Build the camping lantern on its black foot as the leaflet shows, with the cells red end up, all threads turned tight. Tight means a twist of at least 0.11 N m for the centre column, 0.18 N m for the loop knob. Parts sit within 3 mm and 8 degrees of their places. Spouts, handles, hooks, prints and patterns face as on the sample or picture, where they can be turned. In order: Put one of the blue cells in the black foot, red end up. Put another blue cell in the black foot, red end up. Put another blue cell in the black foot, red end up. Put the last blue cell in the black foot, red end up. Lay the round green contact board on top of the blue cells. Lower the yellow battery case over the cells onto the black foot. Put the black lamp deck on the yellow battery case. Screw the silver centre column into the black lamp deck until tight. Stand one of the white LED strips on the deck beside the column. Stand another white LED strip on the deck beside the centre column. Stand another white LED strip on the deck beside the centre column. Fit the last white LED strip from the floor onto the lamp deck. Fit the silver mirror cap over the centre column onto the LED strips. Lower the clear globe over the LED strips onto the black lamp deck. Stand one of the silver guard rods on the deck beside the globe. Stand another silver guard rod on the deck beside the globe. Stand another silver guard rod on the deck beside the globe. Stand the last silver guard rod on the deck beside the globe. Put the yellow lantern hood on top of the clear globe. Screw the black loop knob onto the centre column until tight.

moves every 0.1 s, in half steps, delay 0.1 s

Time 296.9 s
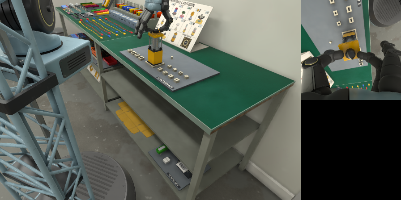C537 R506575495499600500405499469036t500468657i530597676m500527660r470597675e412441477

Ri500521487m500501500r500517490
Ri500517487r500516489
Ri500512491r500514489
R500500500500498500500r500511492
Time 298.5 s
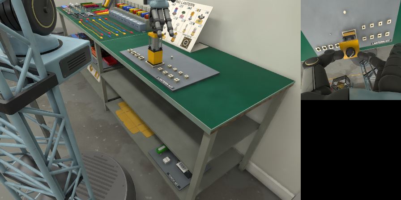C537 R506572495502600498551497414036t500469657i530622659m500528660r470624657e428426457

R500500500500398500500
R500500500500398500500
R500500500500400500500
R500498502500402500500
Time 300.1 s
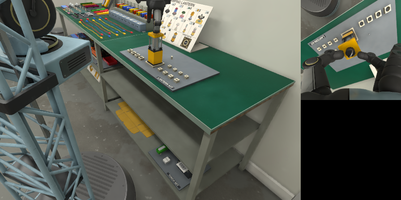C537 R506572496500600503476497597036t500469657i530622659m500528660r470624657e452420433

R500500498500402500500
R500500498500402500500
R500500500500402500500
R498500500500402500500
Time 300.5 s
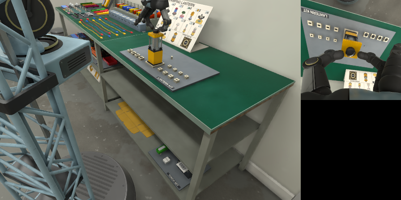C537 R506572496499600502418498558036t500469657i530622659m500528660r470624657e458421428

R498500500500402500500
R500500500500400500500
R500500498500398502500
R500500498500398502500
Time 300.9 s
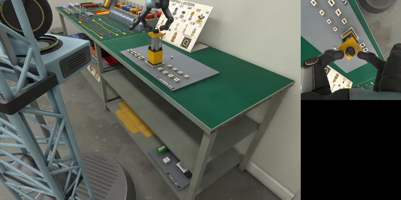C537 R505572496498600500401498489036t500469657i530622659m500528660r470624657e464422424

R502500498500400500500
R502500500500410500500
R500500500500428500500
R500500500500456500500
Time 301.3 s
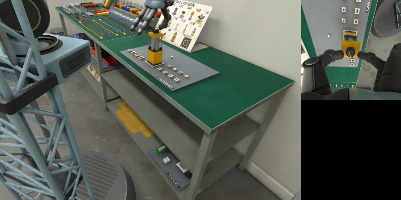C537 R506572496498600499427498432036t500469657i530622659m500528660r470624657e470424420

R500500500500482500500
hold
hold
R500500500500494500500i500503497m500499500
R498502500500490500500t500504501m500496500
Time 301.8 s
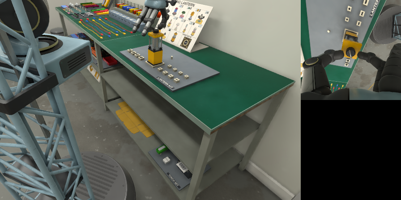C537 R506572496498600498433498426036t500469657i530622659m500528660r470624657e471424420

R498502500500492500500t500505501m500495500
Rt500505500i500503497m500495500
Rt500504500m500495500
Rt500503500m500495500
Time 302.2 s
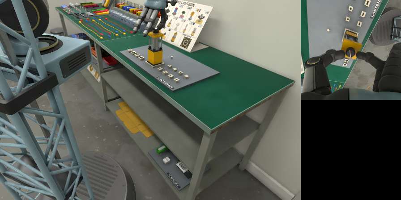C537 R506572496498600498437498423027t500473658i530621660m500523660r470624657e471424419

Rt500503500m500495500
Rt500503500m500495500
Rt500499500m500499500
R500500500500502500500t500505497i500502498m500490495r500497502
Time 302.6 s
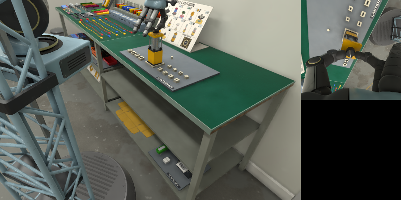C537 R506572496498600498437498423021t500475659i530621660m500520661r470624657e471424419

R500500500500522500500t500511493i500499501m500481489r500493506
R500500500500546500500t500516490i500495504m500474483r500493506
R500500500500574500500t500516491i500493506r500492506
R500500500500592500500t500517490i500492506m500473483r500492506
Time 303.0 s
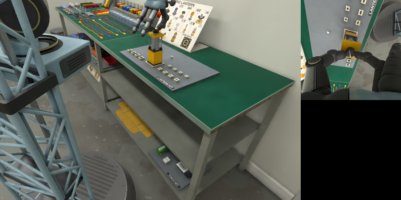C537 R505572496498600499421498438021t500476658i530617663m500520660r470618663e469424421

R500500502500602500500i500493505r500492506
R500500502500602500500i500495503r500492505
R500500500500602500500r500492505
R500500500500602500500i500501499r500492505
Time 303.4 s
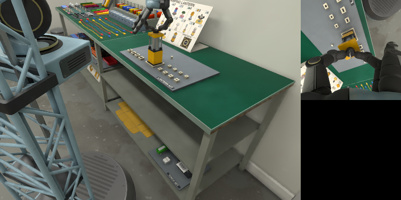C537 R506572496497600501400497506021t500476658i530606672m500520661r470608669e463422425

R500500500500602500500r500492505
R500500500500600500500
R500500500500600500500
R500500500500598500500
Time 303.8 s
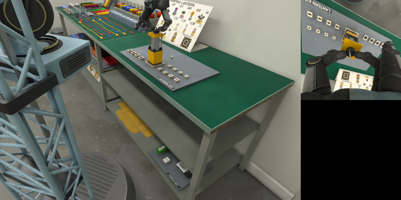C537 R506572496498600503429497571021t500476658i530603673m500520661r470600675e457421430

R500500500500598500500
R500500500500598500500
R500500500500598500500e467498529
R500500500500598500500
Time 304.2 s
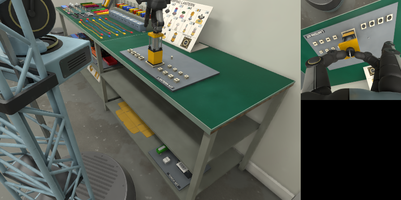C537 R506572496500600503492497600021t500476658i530603673m500520661r470599675e451420435

R500500500500598500500
R500500500500598500500
R500500500500598500500
R500500500500598500500
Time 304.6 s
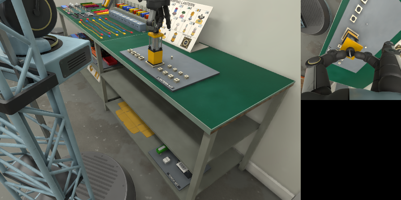C537 R506572496502600502566497575021t500476658i530603673m500520661r470599675e444420440

R500500500500600500500
R500500500500600500500
R500500500500598500500
R500500500500598498500
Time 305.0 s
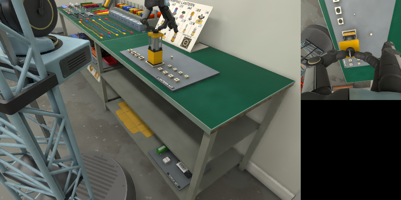C537 R506572496502600501597497522020t500476658i530603673m500520661r470599675e439422446

R500500500500598498500
R498500500500598500500
R500500500500598500500
R500500498500600500500
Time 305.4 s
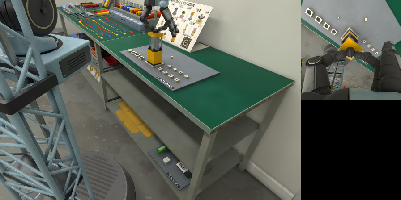C537 R506572496502600499589498454020t500476659i530603673m500519661r470599675e432424452

R498500500500602500500e462520540
R500500500500602500500
R500500500500602500500
R500500500500602500500
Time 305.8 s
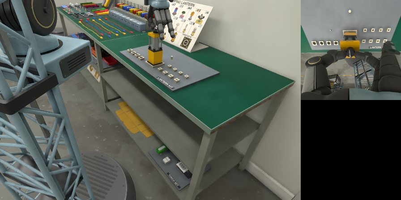C537 R506572496501600498535498406020t500476659i530603673m500519661r470599675e425428460

R498500500500602500500
R498500502498602500500
R500500500498604500500
R500500500500604500500
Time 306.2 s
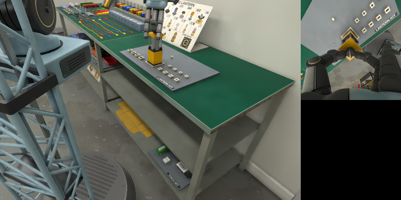C537 R506573495499600498463498407020t500476659i530603673m500519661r470599675e418434468

R500500500500602500500
R500500500500600500500
R500500502500584500500
R500500500500564500500e470536537
